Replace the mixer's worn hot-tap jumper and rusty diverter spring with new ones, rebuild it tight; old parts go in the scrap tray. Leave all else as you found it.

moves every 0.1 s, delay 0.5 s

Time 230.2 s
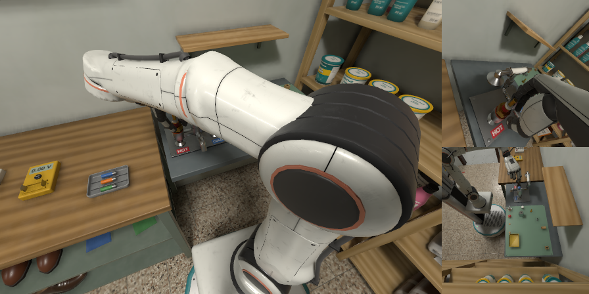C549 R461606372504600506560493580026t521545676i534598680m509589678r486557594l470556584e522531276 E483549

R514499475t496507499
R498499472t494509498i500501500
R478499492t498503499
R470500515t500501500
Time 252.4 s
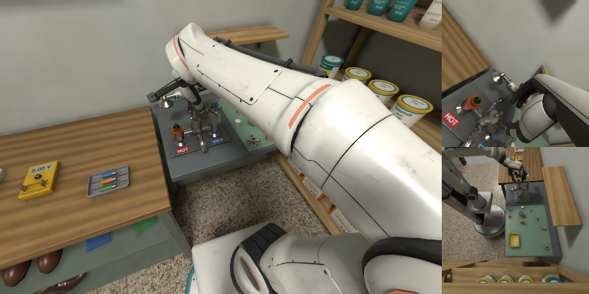C549 R478594383518595527452485586048t521532677i534601678m509601678r486557594l470555584e541534252 E483549

R501515500
R501507500
hold
hold
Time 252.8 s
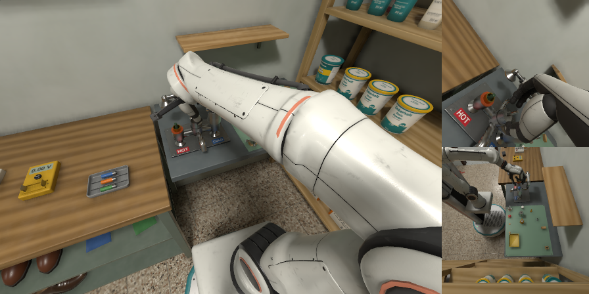C549 R477607383517595526451485586048t521532677i534601678m509601678r486557594l470555584e540533253 E483549

hold
Rt500507500i500495500m500494500
hold
Rt500507500i500495500m500494500
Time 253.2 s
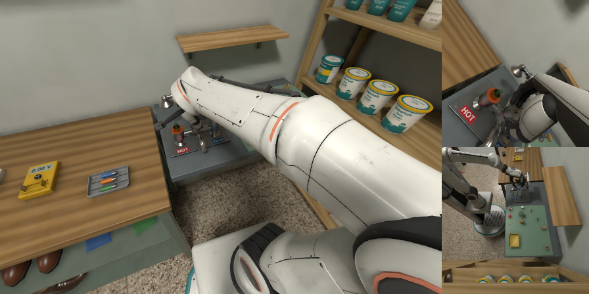C549 R477612383517595526451485586048t521532677i534601678m509601678r486557594l470555584e539533254 E483549

Rt500505500i500495500m500494500
Rt500500499i500495500m500494500
Ri499495500m500499499
Ri499495500m500500499
Rt501517496i499494498m499491496r500500498l500500499
Rt503530492i498488496m499484495r500500496l501500496
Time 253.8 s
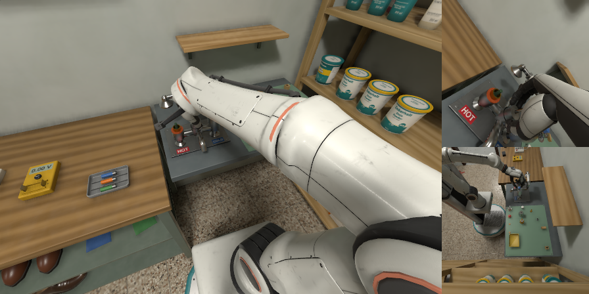C549 R477611383517595526451485586035t521538677i534595678m509595678r486557594l470555584e539533254 E483549

Rt503533490i498486495m499483494r500500496l501501496
Rt504533489i498485495r500500496l501501496
Rt504537487i497483494m499481492r500500496l501501496
Rt505540485i497481493m499479491r500501496
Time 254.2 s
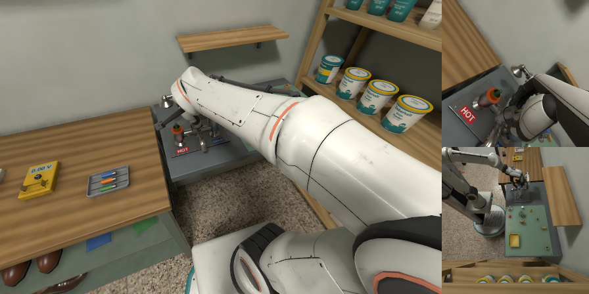C549 R477611383517595526451485586032t521539676i534591678m509593678r486557594l470555584e539533254 E483549

Rt505542484i497480493m500478491r500501496l501501497
Rr500501496l500501497
Rr500501496l500501497
Rt505539485i496482494m499479491r500501496l500501497
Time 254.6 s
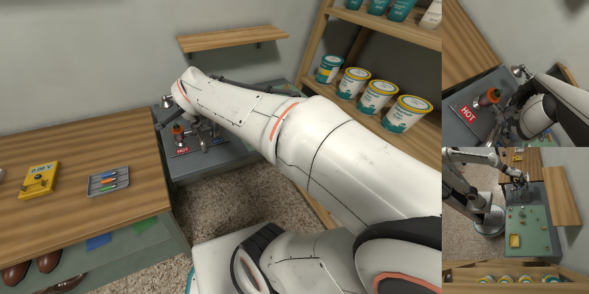C549 R477611383517595526451485586029t521541676i534590678m508592678r486557588l470556579e539533254 E483549

Rt504533489i497486495m499483493l500501497
Rt503530491i497487496m499484494r499502498l500501498
Rt504534488i497485495m499482493l500501499
Rt505538486i497482494m499480492r499502499
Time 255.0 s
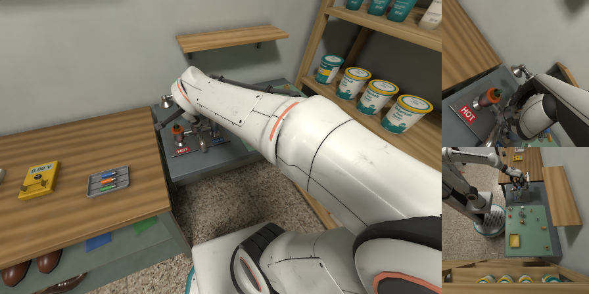C549 R477611383517595526451485586028t521541676i535590678m509592678r486558583l470558575e539533254 E483549

Rt505542483i497480493m499478490r500502499
R501500501500499501500m499478491
R501500500500495501500
R501500500500491500500t505542484
R502500500500488500500
R502501500500486500500
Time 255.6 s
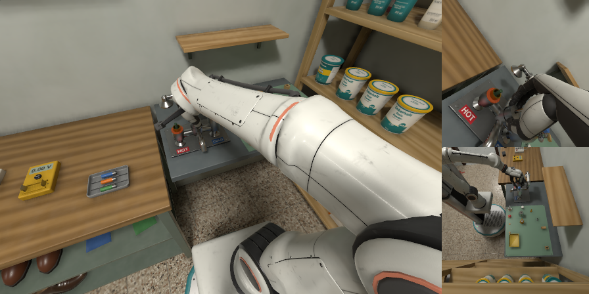C549 R477611383517595526451485586028t521541676i534590678m509592678r486560580l469560572e539533254 E483549

R502501500500486501500
R502501500500486501500t500541484i496479492
R502501500500486501500
R502501500500485501500t497540484i496478492
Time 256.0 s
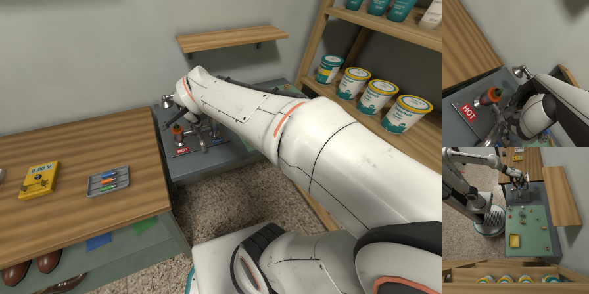C549 R477611383515595527443486581028t523542676i535590678m508591678r486561579l469560572e539533252 E483549

R502501500501484501500
R502501500501485501500
R501501500500488501500
R501501501500493500500t497539484
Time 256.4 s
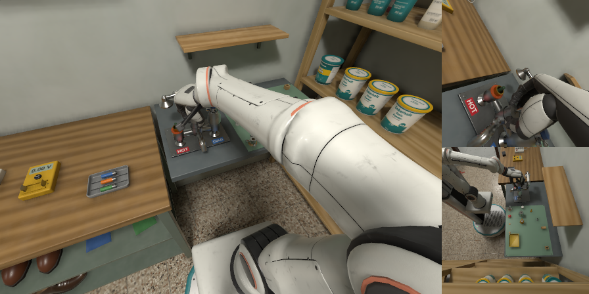C549 R478611383509595529428486568027t526543676i534592678m508591678r486561579l469560572e536533251 E483549

hold
hold
R501501501500494501500t496539484
R502501501500488501500
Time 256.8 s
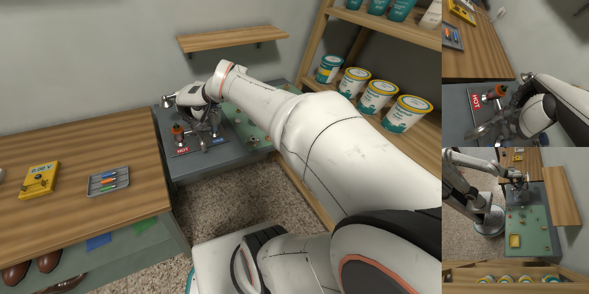C549 R478611383502595531415485550027t525543676i534592678m508591678r486561579l469560572e533532253 E483549

R502501501499486501500
R502501502499487500500
R502501502500492500500
hold
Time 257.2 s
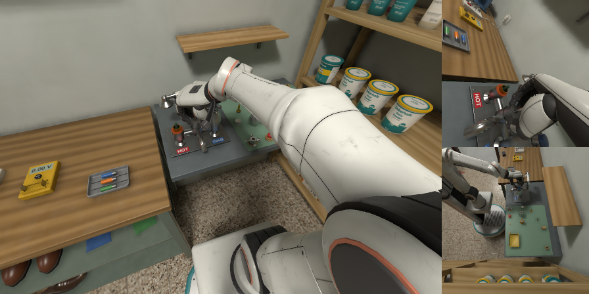C549 R478611383501595531412485546027t524543676i534591678m508591678r486561579l469560572e533532255 E483549

hold
Rt499531490i497485495m500483493
Rt499511498i499495499m500494498
Rt500499500i500501500m500501500
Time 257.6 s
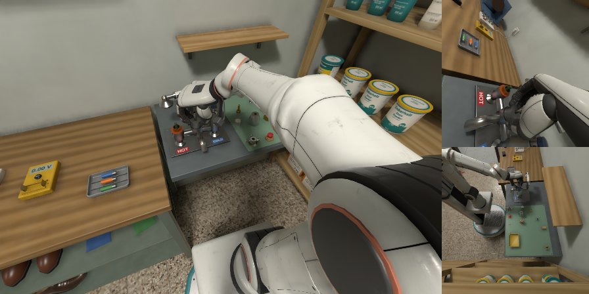C549 R478611383494595531405485528028t521542676i534590677m508592678r486561579l469560572e531531259 E483549

Rt500499500i500501500m500501500
R501501501499503500500t500499500i500502500m500502500
R500501501499506500500t500499500i500502500m500502500
R500500500500510500500t500497500i500502500m500503500
R499499499500512500500t500497499i499502499
R499498499501511500500t500498499
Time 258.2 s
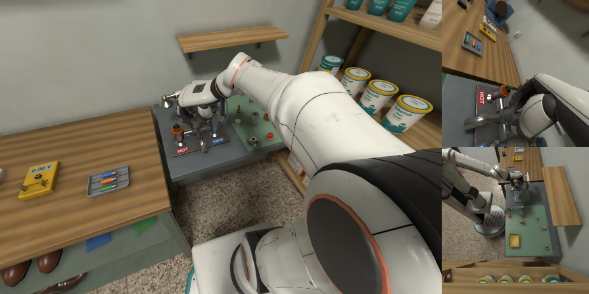C549 R478611383493595531405484528031t522540676i535592678m508593679r486561579l469560572e531531260 E483549

R499499500501508500500r500499502l500499502
R500499500t500500501i500500501
Rm501500499r500497508l501497507
Rt500501501r500498506l501498504
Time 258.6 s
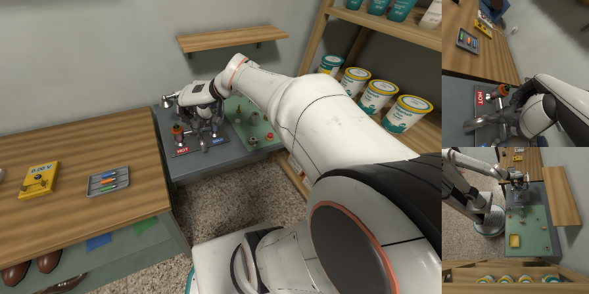C549 R478612383497595531409485538037t522537676i535595678m508596679r486561579l469560572e532532256 E483549

Rr500496506l501498507
R500500501r500498505l501499506
R498500507
R498499513
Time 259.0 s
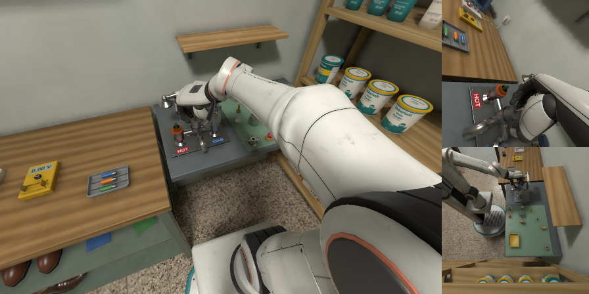C549 R477611383500595531413485547039t521536676i534596678m508597679r486560581l468559574e533532254 E483549

R509499507r500501502
R518499495t500504499
R508499479r500501502
R490500472l500500501
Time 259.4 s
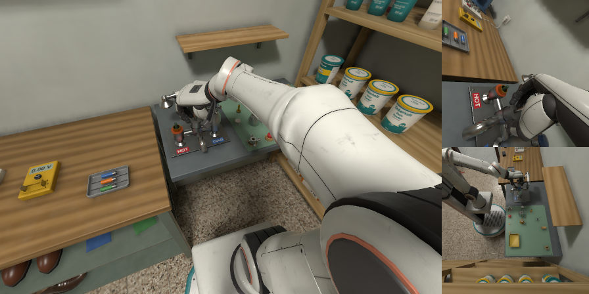C549 R477611384500595531413484547039t521536677i534596678m509597678r486556590l470556582e532532256 E483549

R480500484i499491498m500499500
R480500503t500499500m500493498
R493500520i499500500m500495499
R509500524i500501500m500499500
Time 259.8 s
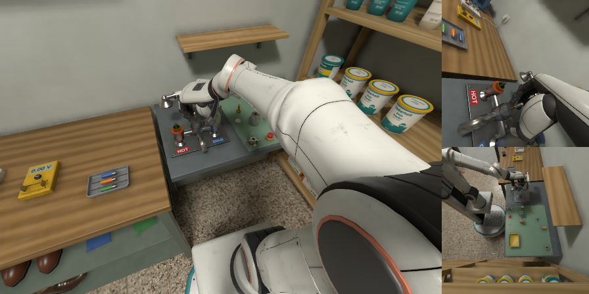C549 R481611384499595532413484547041t521537676i535603679m509597678r486557592l470556584e532533253 E483549

R521500515t496506499
R522500499t497508499m500501500
R507499480
R491500472t500501500
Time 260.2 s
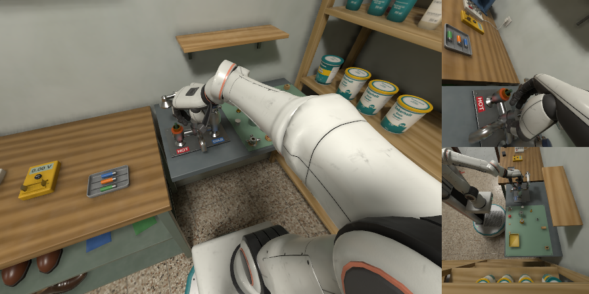C549 R474611381500595531413485547040t523534677i534595678m509596678r486557594l470556585e533532255 E483549

R481500484500500499500t501499500i499491499
R480500503m501493499
R492500519i500499500m500495499
R509500524i500501500m500499500
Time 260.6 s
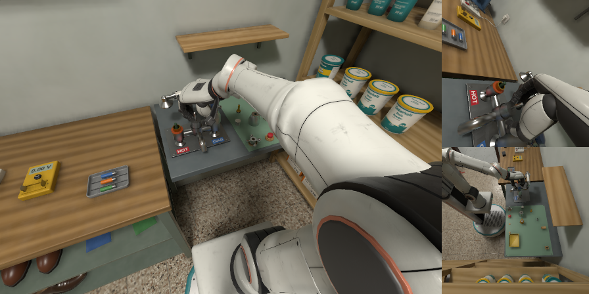C549 R481611384499595531413484547041t521537676i534603679m509596678r486557594l469556585e532533253 E483549

R521500515t496506500
R522500499t496509499m500501500
R508499480t499503500
R491499472
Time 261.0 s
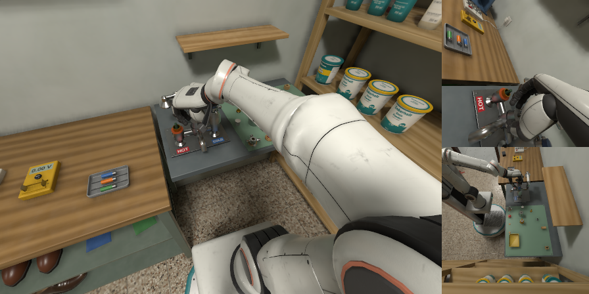C549 R474611381500595531413485547040t523534677i534595678m509596678r486557594l470556585e534532255 E483549

R481500484t501499500i499491499
R480500503m500493498
R493500520i500499500m500495499
R508500524i500501500m500499500
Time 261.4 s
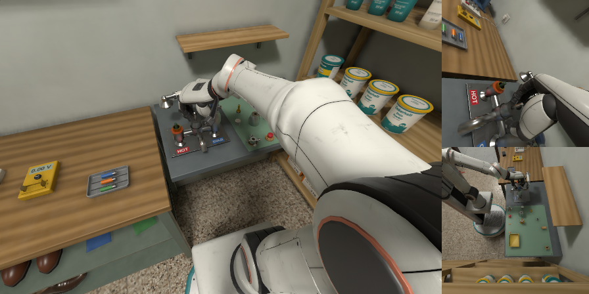C549 R481611384500595531413484547040t520538676i534603679m509596678r486557594l469556585e532532253 E483549

R520500515
R522500498t497509499m500501500
R508499480t499504500
R491499472t500501500
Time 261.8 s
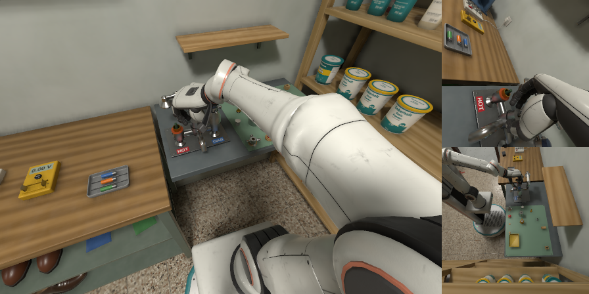C549 R474611381500595531413485547041t523534677i533595678m509596678r486557594l470556585e533532255 E483549

R481500485t501499500i500491498
R480500503m501493498
R493500519t500499500i500499500m500495499
R509500524i500501501m500499500
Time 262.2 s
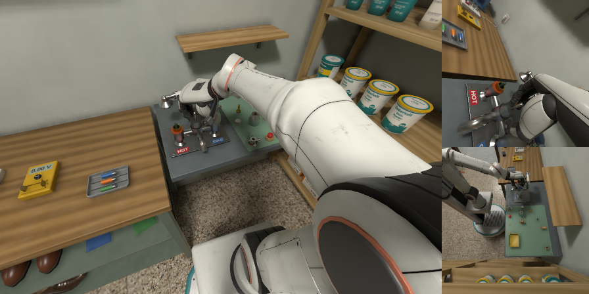C549 R481611384500595531413484547041t521538676i534603679m509596678r486557594l470556585e533533253 E483549

R520500515t496505499
R522500499t497508499i500501500
R508499480m500501500
R491499472t500501500
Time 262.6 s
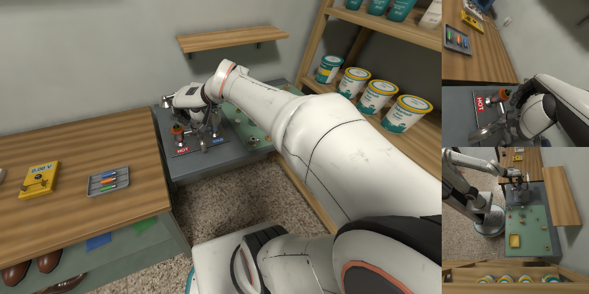C549 R474611381501595531413485547040t523534677i534595677m509596678r486557594l470556585e534532255 E483549

R481500484t501499500i499491498
R480500504m500493498
R493500520i500499500m500495499
R509500524i500501501m500499500
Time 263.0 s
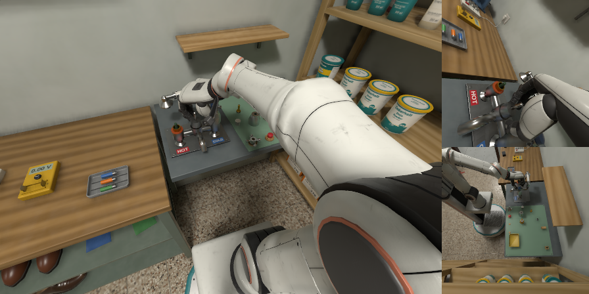C549 R481610384500595531413484547041t521537676i534603679m509596678r486557594l470556585e533533253 E483549

R520500514t496506499
R522500498t497509499
R508499480t499504500
R491499473t500501500
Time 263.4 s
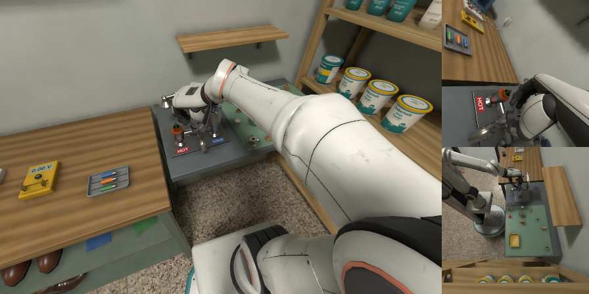C549 R474610382501595531413485547041t523533677i534595677m509596678r486557594l470556585e533532255 E483549

R481500485t500499500i499491498
R480500503
R492500519i500500499m500495498
R509500524i500501500m500499500
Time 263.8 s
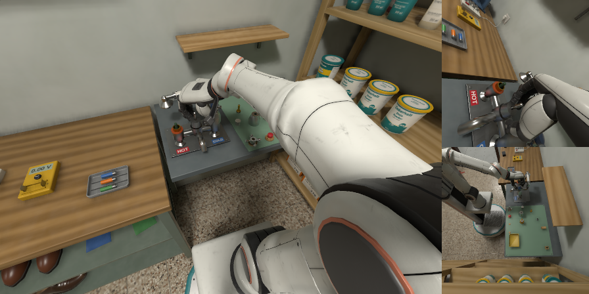C549 R481610384500595531413484547040t521538676i534603680m509596678r486557594l470556585e533533253 E483549

R520500515
R522500499t498509499
R509499480t500503500
R491499472
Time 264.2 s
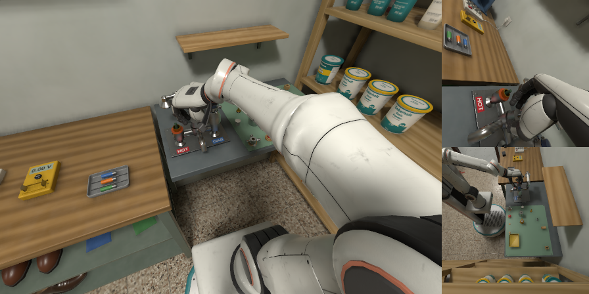C549 R474610381501595531413485547041t523533677i533594678m509596678r486557594l470556585e534532255 E483549

R481500484t500499500i500491499
R481500502
R495500512i500499500m500495498
R510499511i500501500m500499499
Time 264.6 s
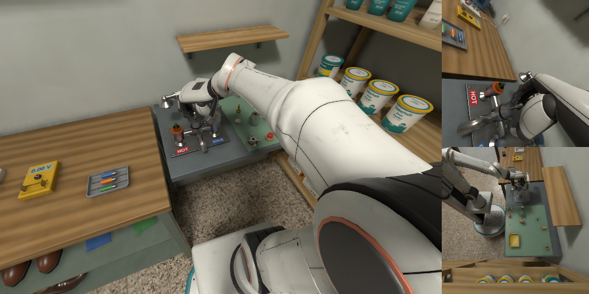C549 R481610384500595531413484547040t521538676i534603679m509596678r486557594l470556585e533533252 E483549

R512499507
Rt498503500i500501500m500501501
R501500500t500501500
hold
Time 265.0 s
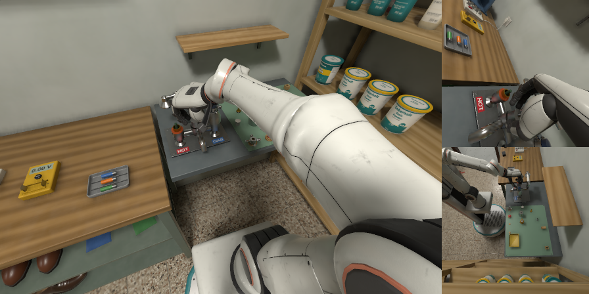C549 R474610381501595531413485547039t522535677i534595678m509596678r486557594l470556585e534532254 E483549

hold
R499500508
R498500514
R508500507
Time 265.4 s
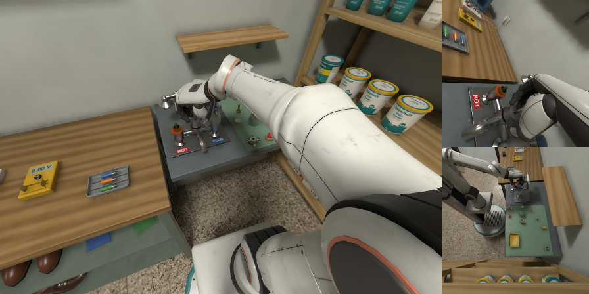C549 R477610383500595531413485547038t521537677i534596678m509596678r486557594l470556585e533532254 E483549

R517499494
R508499480
R491499473
R481500484i499492499
R480501503m501493498
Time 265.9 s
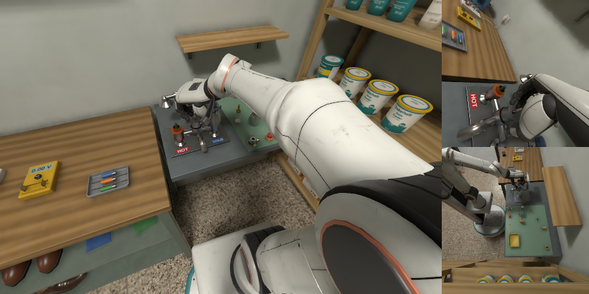C549 R477610386500595531413485547041t521534677i534596678m509596678r486557594l470556585e532532257 E483549

R493500520m501495498
R509499524i500501500m500499499
R520500515t496506499m500501500
R522500499t497508499
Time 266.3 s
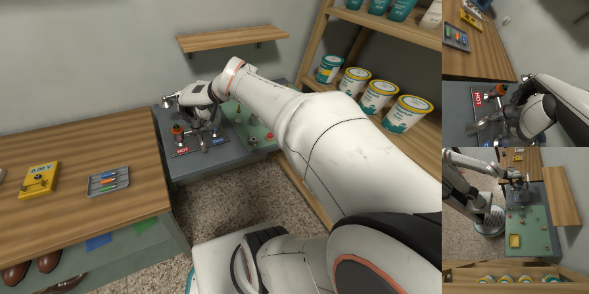C549 R477610379500595532413484547041t521537677i534597678m508602680r486557594l470556585e535533250 E483549

R508499480
R491499472t500501500i500496499
R480500485t500499500i499491498
R480500503m500493498
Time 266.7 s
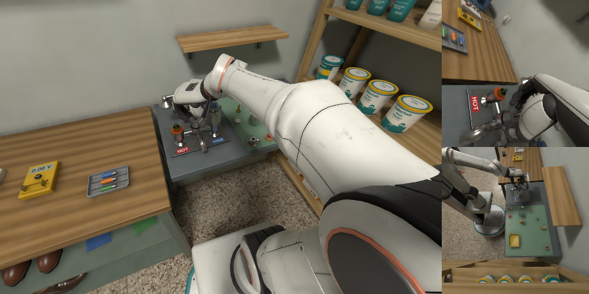C549 R477610386501595531413485547042t523532677i533596678m509595677r486557594l470556585e532532257 E483549

R493500519i500499500m500495499
R509500524i500501501m500499500
R520500515t497506499
R522500499t497508499
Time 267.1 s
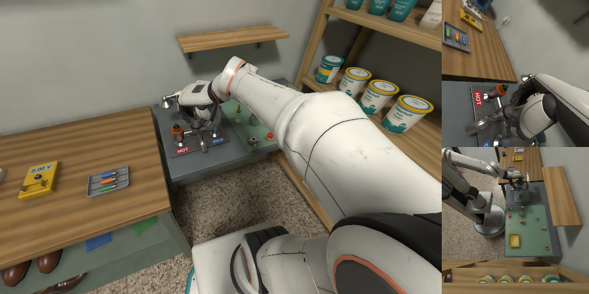C549 R477610379500595532413484547040t521538677i534597678m509602679r486557594l470556585e535533250 E483549

R508499480t500503500
R491499473i500496499
R481499485t501499500i500492498
R480500503i500496499
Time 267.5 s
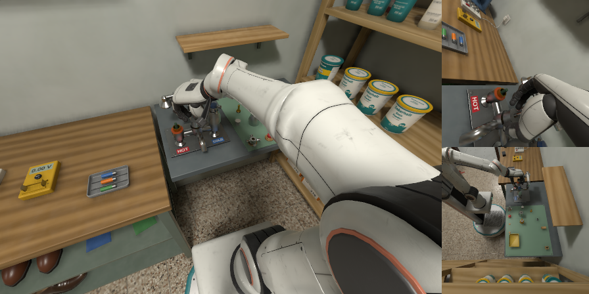C549 R477610386501595531413485547042t522532677i533596678m509595678r486557594l470556585e532532257 E483549

R493500519i500499500m500495498
R509500524i500501500m500499500
R521500515t496506499
R522500499t496509499m500501500
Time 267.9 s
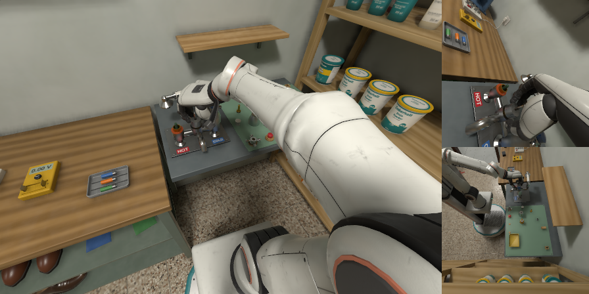C549 R477610379500595532413484547040t521538677i534597678m509602680r486557594l470556585e534533250 E483549

R508499480t499504500
R490499472t500501500
R480500484t501499500i499491499
R480500503m500493499
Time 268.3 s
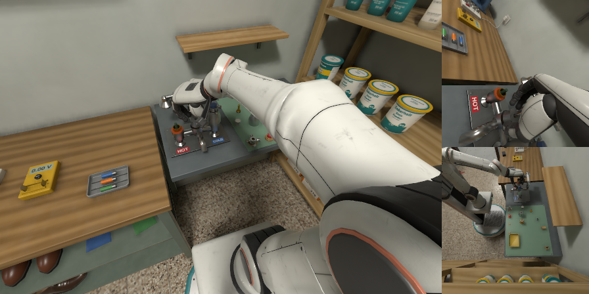C549 R477610386501595531413485547043t523532677i534596678m509595678r486557594l470556585e532532257 E483549

R494500520i500499500m500496499
R509499524i500501500m500499500
R521500515t496505499
R522500499t496508499m500501500
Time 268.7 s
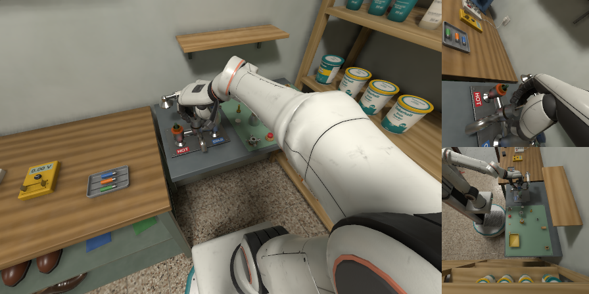C549 R477610379500595532413484547040t521538677i534597678m509602679r486557594l470556585e535533250 E483549

R508499480
R490499472t500501500
R480500485t501499500i499491498
R480500503i500496499m500493498
